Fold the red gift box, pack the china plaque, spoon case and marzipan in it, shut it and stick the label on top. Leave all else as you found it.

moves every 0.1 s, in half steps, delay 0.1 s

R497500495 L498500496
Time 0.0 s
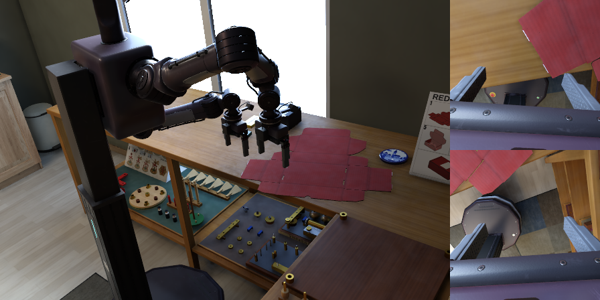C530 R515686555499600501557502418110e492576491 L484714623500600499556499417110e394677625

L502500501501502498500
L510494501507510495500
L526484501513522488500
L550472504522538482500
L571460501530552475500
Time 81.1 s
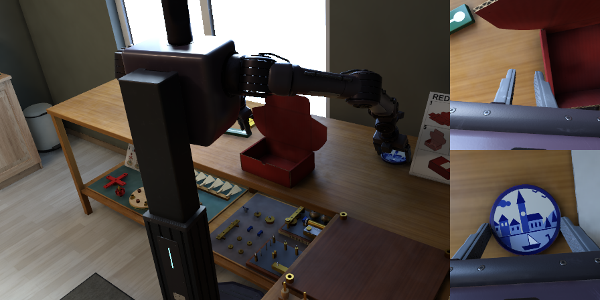C530 R634732610530589534577499436100e577625529 L495703640516596524552513416026e417625650

hold
hold
hold
hold
hold
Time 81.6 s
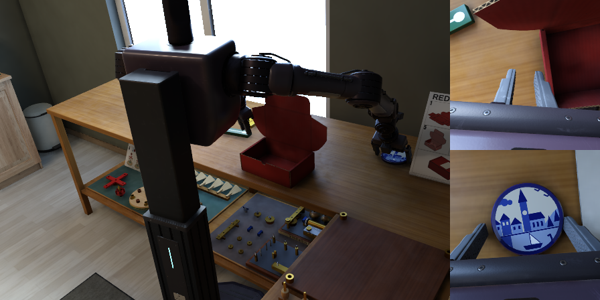C530 R633733611529589535577500436110e577625530 L496703640516596524552513416026e416625650

R482502505498498506500
R474508517490494515500
R469508520487494515500
R463504518
hold
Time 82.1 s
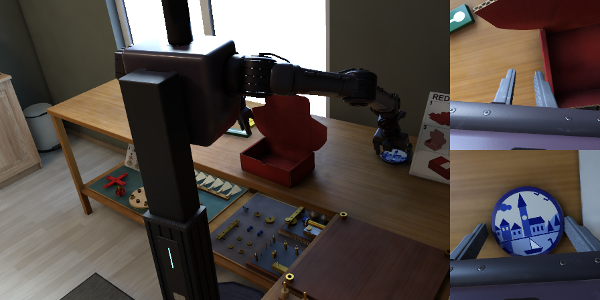C530 R634733612524593529577500436110e575626537 L496703640516596524552513416026e416625650

hold
hold
hold
R451508513500490506500
R450508514
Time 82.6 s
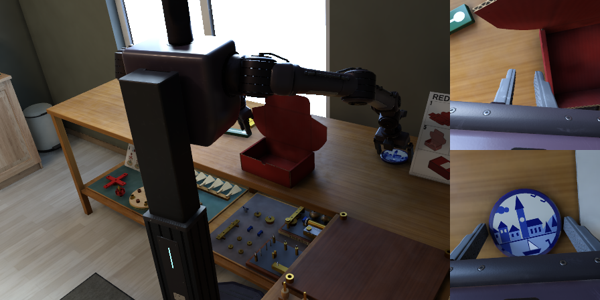C530 R635733612524593528576500435110e575626538 L496703640516596524552513416026e416625650

R448508513
hold
hold
hold
R455506511500492506484
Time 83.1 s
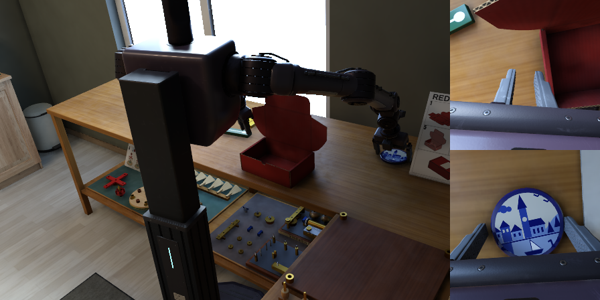C530 R634733613524593528577500436110e575626538 L496703640516596524552513416026e416625650

hold
R455506511
hold
R454494510502492504500
R457480510
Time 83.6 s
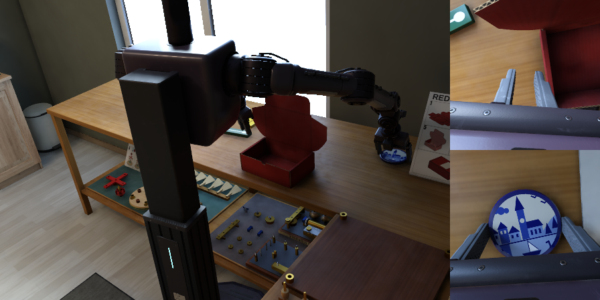C530 R634733613524593528577500436102e575626539 L496703640516596524552513416026e416625650

R464462508502494504500
R466452508500494503500
R466468508500494503500
hold
hold
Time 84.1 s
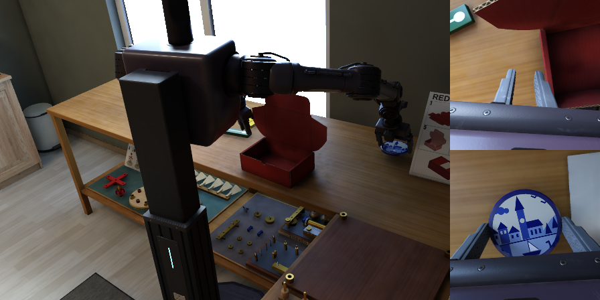C530 R635724612524593528577500436102e577621534 L495703640516596524552513416026e416625650

hold
hold
hold
R470500503
R470500503
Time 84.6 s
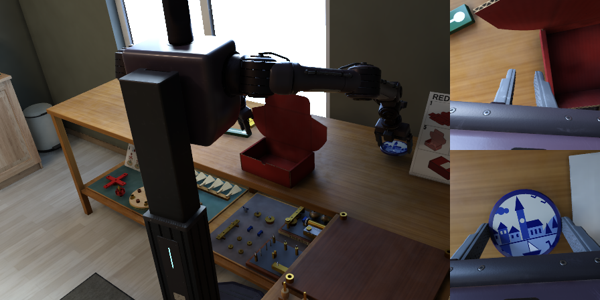C530 R635724613524593528577500436102e577621534 L496703640516596524552513416026e416625650

hold
hold
R469472502500496503500e492498549 L487502521e495480506
R466442496500498500500e499480528 L476502545497500500500e482456514
R451418492500498500500 L466500569496500502500e471458512
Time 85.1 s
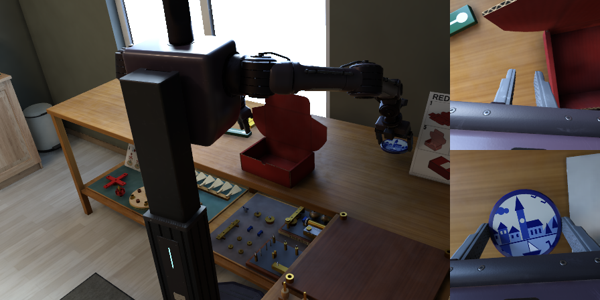C530 R635719612524593528576500435102e578619532 L494704644515596524552513416026e415623650

R423408491 L458500583495500503500e468476506
R410404490 L456502589495500503500e470488503
R410406487 L456504589495500503500
R418408484 L459502592496500505500
R418410484 L460502590496500505500
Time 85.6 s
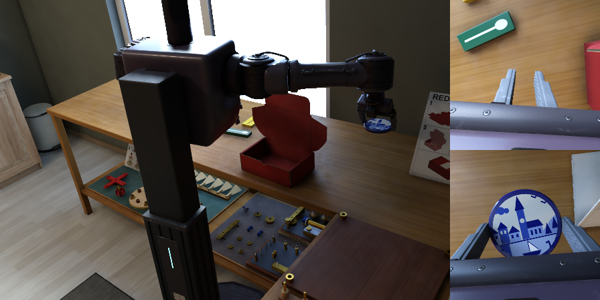C530 R615694610524593529577500436102e579608516 L484704668512597519552510415026e402615652

R415410484500502500500 L462504589496500502500
R418412484 L461504586496500502500
R430422486 L465502573497500503500
R445440489 L472502553497500503500
R468468493 L485502526
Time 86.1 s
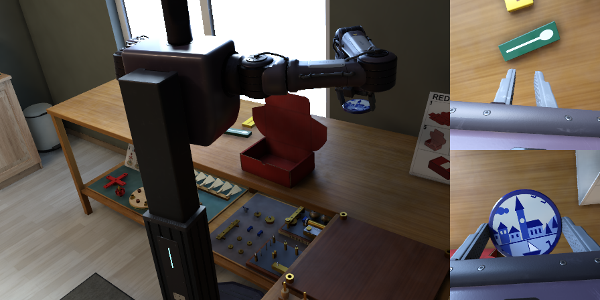C530 R595671606525592529577499436102e578604507 L475704691510598515551508414026e398614652

R488490495
R497498497 L498500496500500500500
hold
B500501499
L494502495 B499507491
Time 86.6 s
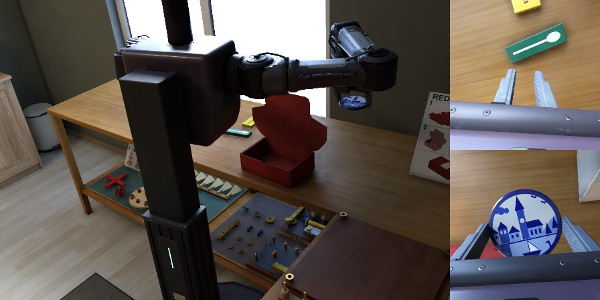C530 R593669606524593529577500436102e578603507 L474704694509599514551508414026e399614652

B497520475
B495533458
B494544445
B493550438
B493551436
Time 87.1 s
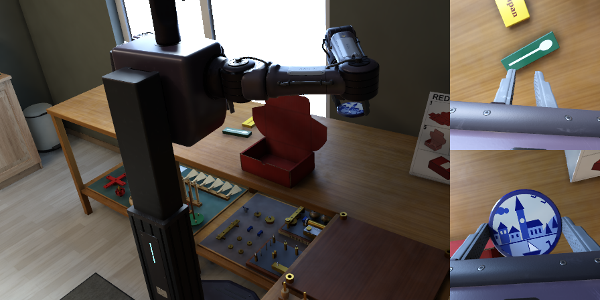C530 R587669591528593525567500426102e562603498 L481704695511598513539508408026e400614662

B494548440
B495541448
B496529461
B498516478
hold
